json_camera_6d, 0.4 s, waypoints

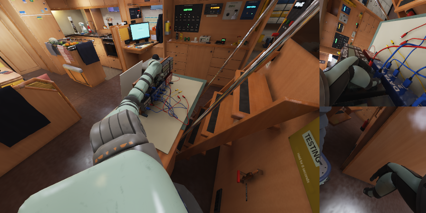R 298 857 353, 4 73 68, 79 -44 42, 13, tips 13 22 105, 13 57 105, 6 37 62. L -10 -191 851, -22 59 78, -52 60 -60, 4, tips 14 -29 105, 14 -52 105, 6 -38 52. Base. Head 62 42. Camera 1468, -4 -73 -68
{"right": {"position": [0.298, 0.857, 0.353], "rotation": [-0.610, -0.523, 0.595, 0.792, -0.440, 0.425], "gripper": 0.013, "thumb": [0.013, 0.022, 0.105], "index": [0.013, 0.057, 0.105], "middle": [0.006, 0.037, 0.062]}, "left": {"position": [-0.010, -0.191, 0.851], "rotation": [0.822, 0.543, -0.173, -0.524, 0.601, -0.603], "gripper": 0.004, "thumb": [0.014, -0.029, 0.105], "index": [0.014, -0.052, 0.105], "middle": [0.006, -0.038, 0.052]}, "base": [0.000, 0.000, 0.000], "head": [1.084, 0.731]}

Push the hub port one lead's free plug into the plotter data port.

{"right": {"position": [0.298, 0.857, 0.354], "rotation": [-0.610, -0.524, 0.595, 0.792, -0.440, 0.424], "gripper": 0.013, "thumb": [0.013, 0.021, 0.105], "index": [0.013, 0.057, 0.106], "middle": [0.006, 0.037, 0.062]}, "left": {"position": [-0.011, -0.191, 0.852], "rotation": [0.820, 0.545, -0.172, -0.525, 0.600, -0.604], "gripper": 0.012, "thumb": [0.015, -0.021, 0.105], "index": [0.014, -0.058, 0.105], "middle": [0.006, -0.038, 0.054]}, "base": [0.000, 0.000, 0.000], "head": [1.084, 0.731]}
